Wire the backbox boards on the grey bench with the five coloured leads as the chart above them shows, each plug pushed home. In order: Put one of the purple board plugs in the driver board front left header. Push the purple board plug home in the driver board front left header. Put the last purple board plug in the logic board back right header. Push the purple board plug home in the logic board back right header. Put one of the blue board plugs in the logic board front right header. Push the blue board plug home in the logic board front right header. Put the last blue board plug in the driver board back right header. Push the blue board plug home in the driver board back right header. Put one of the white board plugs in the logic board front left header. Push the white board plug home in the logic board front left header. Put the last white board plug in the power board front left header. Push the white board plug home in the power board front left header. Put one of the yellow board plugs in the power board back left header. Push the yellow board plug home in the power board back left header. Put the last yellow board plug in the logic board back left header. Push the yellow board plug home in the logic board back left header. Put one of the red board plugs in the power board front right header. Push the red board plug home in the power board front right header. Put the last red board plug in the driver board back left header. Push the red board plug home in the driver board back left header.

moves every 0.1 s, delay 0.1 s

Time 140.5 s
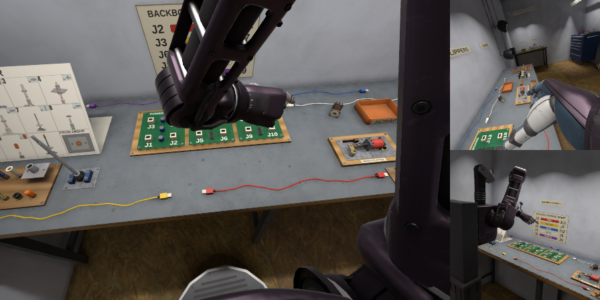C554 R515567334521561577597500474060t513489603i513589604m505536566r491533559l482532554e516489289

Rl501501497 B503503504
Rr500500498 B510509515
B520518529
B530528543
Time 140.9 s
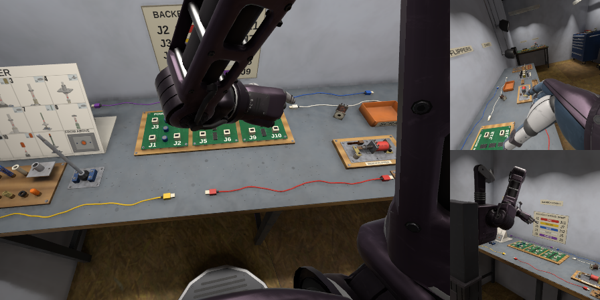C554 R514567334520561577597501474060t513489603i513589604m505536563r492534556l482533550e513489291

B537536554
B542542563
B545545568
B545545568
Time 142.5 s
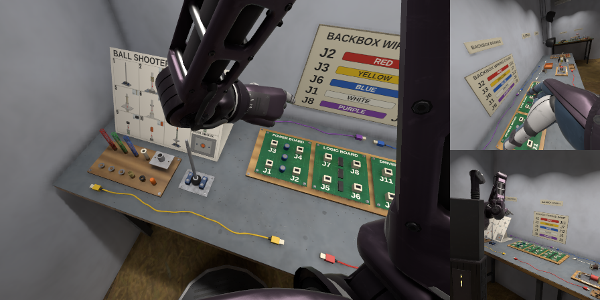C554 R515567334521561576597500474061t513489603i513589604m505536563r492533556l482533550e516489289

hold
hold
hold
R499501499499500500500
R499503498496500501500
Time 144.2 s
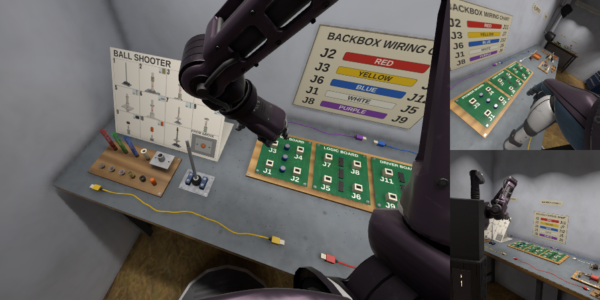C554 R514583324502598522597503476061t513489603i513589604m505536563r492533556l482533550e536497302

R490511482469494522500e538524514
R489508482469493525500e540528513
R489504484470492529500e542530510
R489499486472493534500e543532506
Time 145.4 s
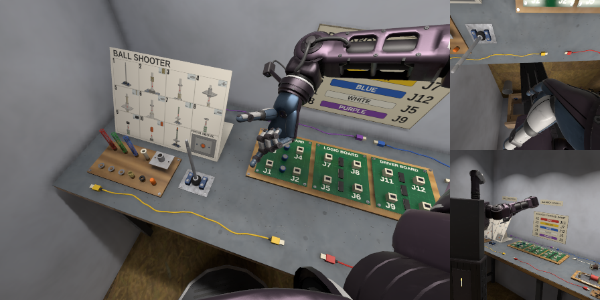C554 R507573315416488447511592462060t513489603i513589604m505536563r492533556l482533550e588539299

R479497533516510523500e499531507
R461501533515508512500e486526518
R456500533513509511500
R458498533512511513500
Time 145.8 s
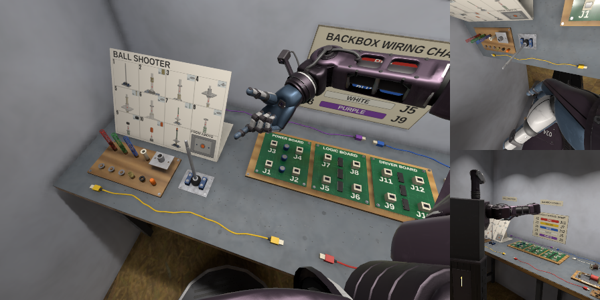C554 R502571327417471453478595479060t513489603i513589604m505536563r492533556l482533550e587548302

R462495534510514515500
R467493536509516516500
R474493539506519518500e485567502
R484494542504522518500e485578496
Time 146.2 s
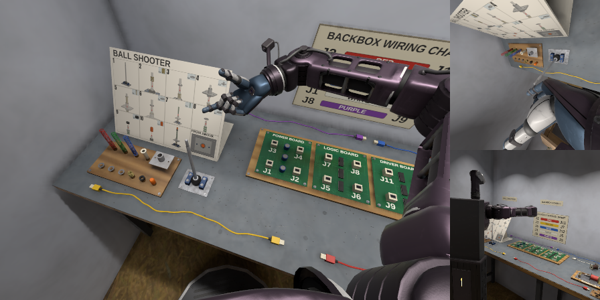C554 R488569342416460463458591499060t513489603i513589604m505536563r492533556l482533550e580554309

R497497551501528521500e485578490
R511501556499532522500e486564485
R516500550499532521500e485553484
R509483538504533524500e480548485
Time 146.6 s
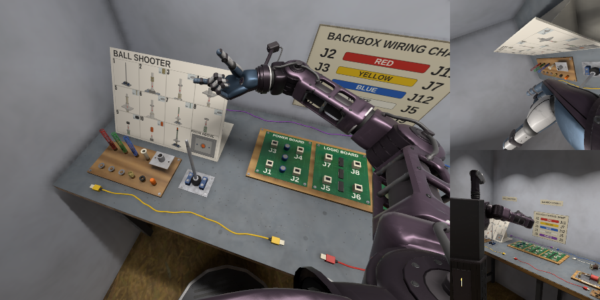C554 R486567361421440488439577519060t513489603i513589604m505536563r492533556l482533550e574581306

R501461522509534526500e475543487
R503447510510535527500
R518447505507537527500
R536455502503538526500
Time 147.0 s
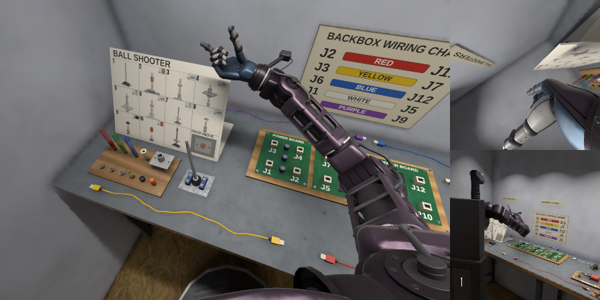C554 R491555374445417512434552555061t513489603i513589604m505536563r492533556l482533550e566598301

R552466499499539526500
R563479495494539525500e469532480
R573493491490539525500e468530478
R581506491485537527500e470524481
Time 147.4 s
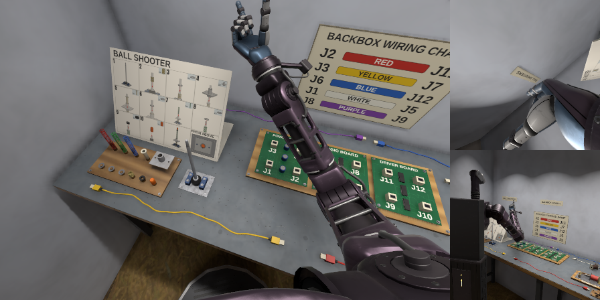C554 R512541375488406531459533585061t513489603i513589604m505536563r492533556l482533550e556610294

R590516498483534534500e474513491
R597524506483530545500e479502505
R603530505488528554500e481494514
R593529496496523554500
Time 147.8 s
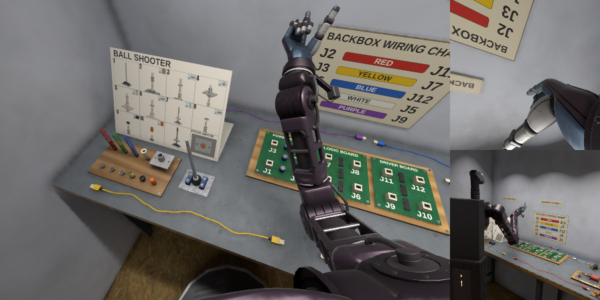C554 R551548375546422544485541590061t513489603i513589604m505536563r492533556l482533550e548616290

R577526488503517549500
R562526485507513543500e480494513
R551529484507511540500e480494512
R543534483507510538500e480494511
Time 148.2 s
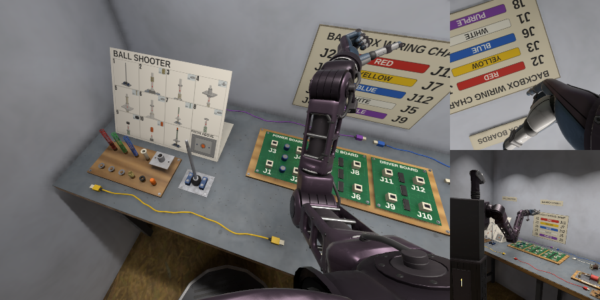C554 R586561371592471526483531594061t513489603i513589604m505536563r492533556l482533550e542613295

R534536483508509535500e483494509
R527539484507508533500e484495507
R521539484507508531500e486495507
R515538485506507528500e487495506
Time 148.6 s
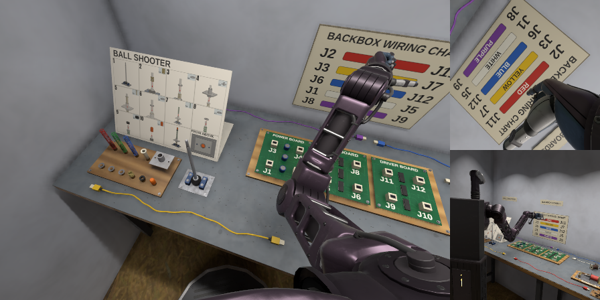C554 R602578364598516513485513598061t513489603i513589604m505536563r492533556l482533550e535612298

R510537486505507526500e488496505
R506535488505507524500e490496504
R503532489505506522500e491496503
R500529490504505519500e491497503
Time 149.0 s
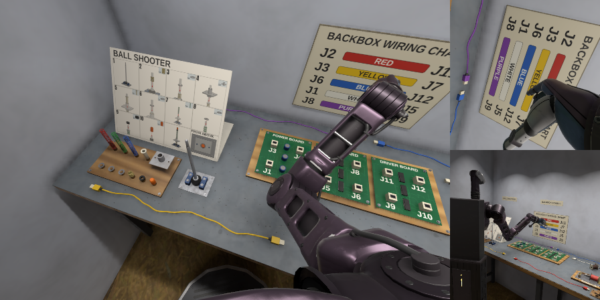C554 R607596358585553506493499600061t513489603i513589604m505536563r492533556l482533550e529610300

R498525491503504516500e492497503
R497522492503504514500e493498502
R497518493502503512500e495498502
R497514494502503510500
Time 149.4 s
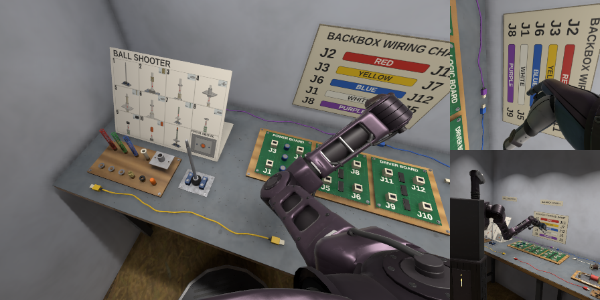C554 R606607354571570505500493600061t513489603i513589604m505536563r492533556l482533550e526609301

R497510496501502507500
R497506497501501504500
R498503498500501502500
hold
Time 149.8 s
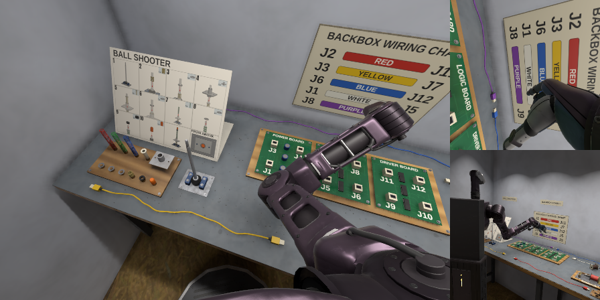C554 R605611353565576505502492600061t513489603i513589604m505536563r492533556l482533550e526609301

hold
R499499500
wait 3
R499499498
R499498498
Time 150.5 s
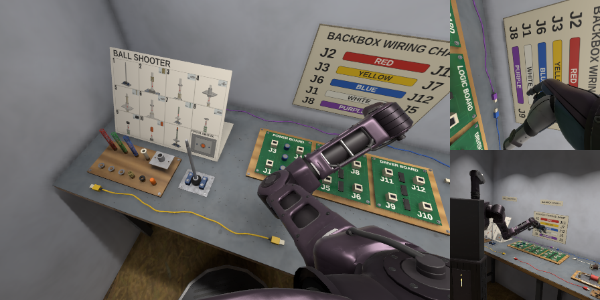C554 R605611353565576504503492600061t513489603i513589604m505536563r492533556l482533550e526609301

hold
hold
hold
R502505509501500500500t500510501i500490501
R506511520t500512501i500489501
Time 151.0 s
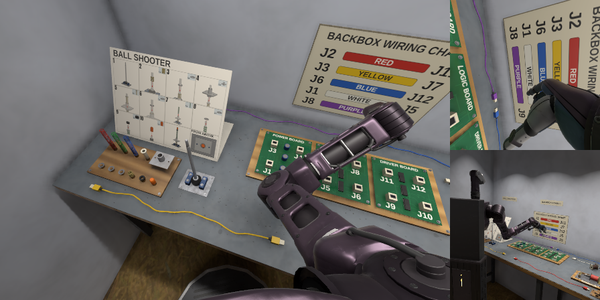C554 R605611353565576504503492600060t513490603i513588604m505536563r492533556l482533550e526608301

R510518532t500514501i500486501
R514523538t500512500i500487500
R515529534t500512500i500487500
R516532525t500512500i500488500e520495504
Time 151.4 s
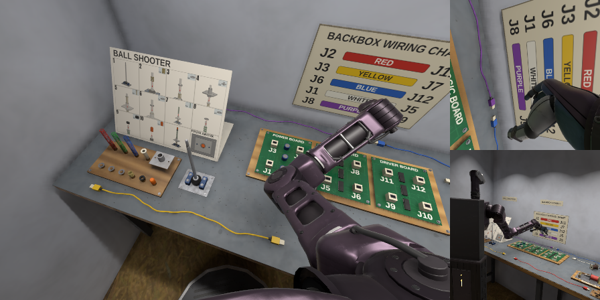C554 R609618364564576504503491600037t513505605i513572605m505536563r492533556l482533550e530607303

R513530511t500510500i500495500e515500499
R511526502i500495500
R506517497t501509498i501486497m500500499r500500499l500500499
R503507497t500502500i500497500m501500500r500501500l500499500
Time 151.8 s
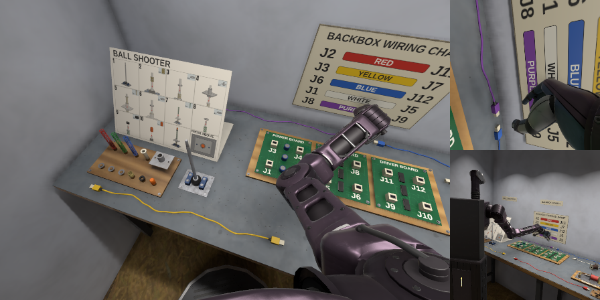C554 R615631370564576504503491600018t513518605i513561605m505536562r492533556l482533550e537607303

Rt501516496i502485496m500500499r500501499l500500499
Rt499498501i499505501m500500501r500500501l500500501
Ri499506501
hold
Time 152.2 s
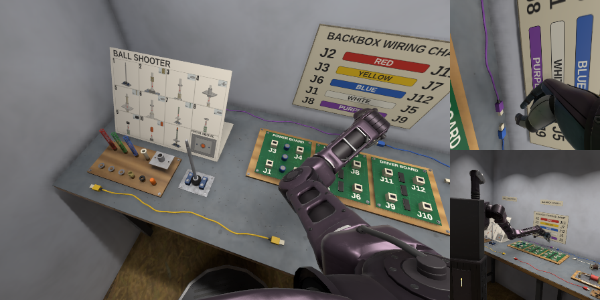C554 R616632370564576505503491600003t513528603i514550603m505536562r492534555l482533549e538607303

hold
Rr500500499
hold
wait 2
R501507503501498500500
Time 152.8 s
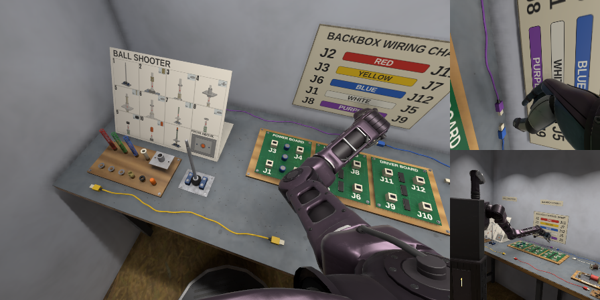C554 R616632370565576505503491600016t512519605i513559605m505536563r492534555l482533550e538607303

R504515506501496500500
R506521509501495500500
R506521509501495500500
R505521508501495500500
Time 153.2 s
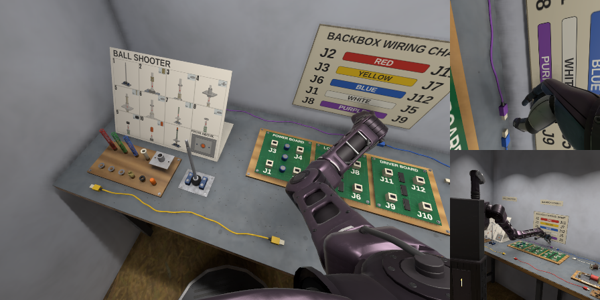C554 R617638373564576509498490599016t512519605i513559605m505536563r492534555l482533550e542608301

R505520506501495500500
R505516503
R504512500
R503510499
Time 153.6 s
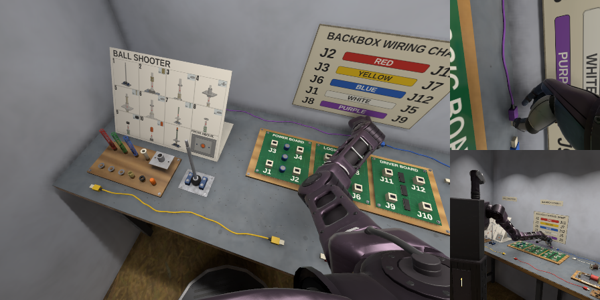C554 R620646375564576513493489599016t512519605i513559605m505536563r492534555l482533550e548608300

R503508498
hold
R500501499
hold
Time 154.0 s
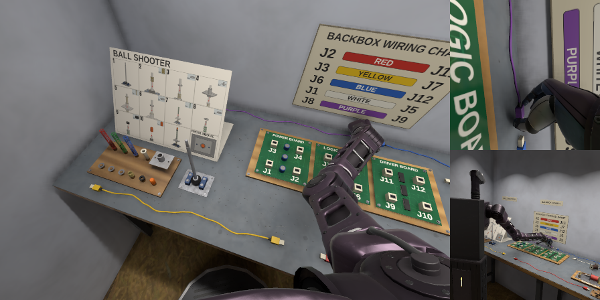C554 R621649375564576513493489599016t512519605i513559605m505536563r492534555l482533550e551607299

hold
Rt501507500i500496500
hold
Ri500495500
Rt500506500i500495500
Rt500506500i500495500
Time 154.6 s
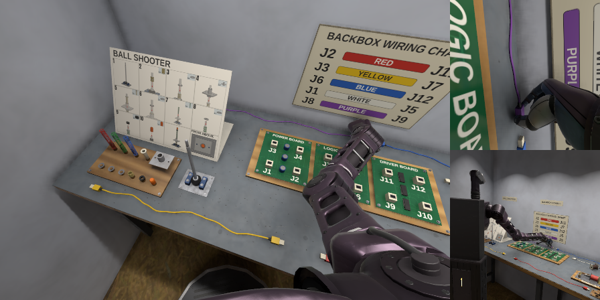C554 R621649375564576513493489599008t513525605i513556605m505536563r492534555l482533550e551607299

Rt500506498i500495498m500500499l500500499
Rt502513495i502487496m500500498r500500498l500500498
Rt503521491i504480492m500500497l501500498
R499498498t503522491i504480492m500500497r500500497l501500498
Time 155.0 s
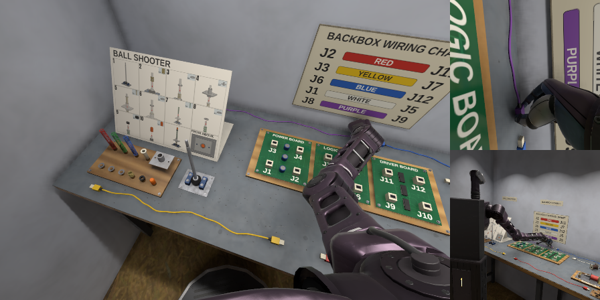C554 R621649375564576513493489599004t513528605i513553605m505536561r492534554l482533549e551607299

R498494495i503479491m500500497l501501498
R496488493m500500497r500500498l501500498
R494477493r500500498l500500498e487503501
R493468494t508520492i493481491m500500497r500500498l500500498e486500504
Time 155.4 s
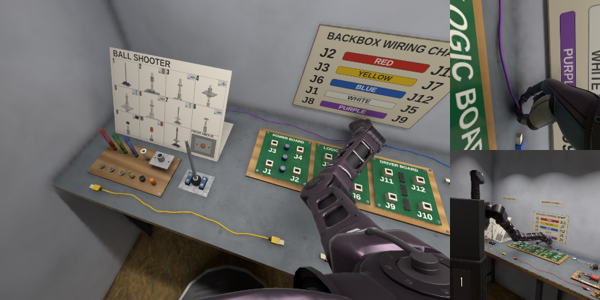C554 R620647374564576513493489599000t509530603i523550605m505536558r492534552l483533547e549609298

R493467496t512519492i493481491r500500498l500500498e488498506
R494471497e492497505
R496482498t515519492i495480490m500500498r500501498l500501498e496497504
Ri501481492
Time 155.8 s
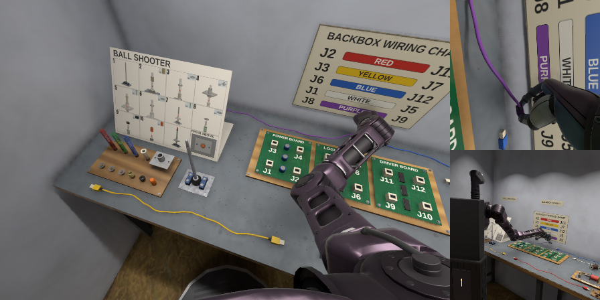C554 R618634372564576513493489599003t511528604i513551605m505536555r492533549l482533545e544608300

Rt506524490i503483493m500501498
Rt499523490r500501499l500501499
Rt495521491m500501499
hold
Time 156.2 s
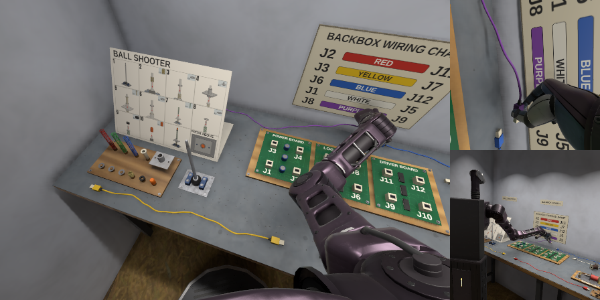C554 R618634372564576513493489599003t522529604i513552605m505537553r492535548l482535543e543608300

Rt495520492i504481493r499501499
hold
Rt497520492i503479491
Ri499477490r500501500
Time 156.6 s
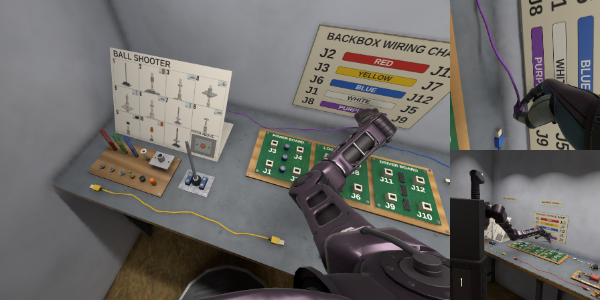C554 R618634372564576513493489599003t516530604i518554606m505538552r491536547l482535543e543608300

Rt504519492
Rt508519492
Rt508521491i503480492
hold
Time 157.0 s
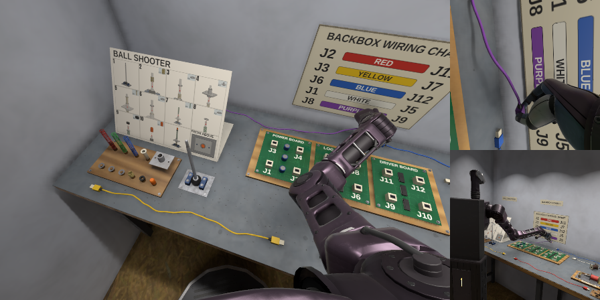C554 R618634372564576513493489599004t514528604i513552605m505538552r491536547l482535543e543608300

hold
Rt500521491
Rt498519492i503482493
Rt498518493i503483494
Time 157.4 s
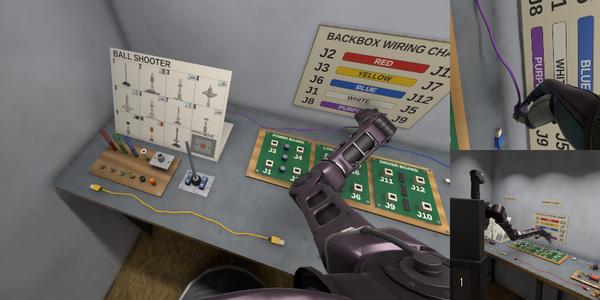C554 R618634372564576513493489599003t518529604i513552605m505538552r491536547l482535543e543608300

Ri503484494
Rt499517494
Rt499516494
Ri502484494
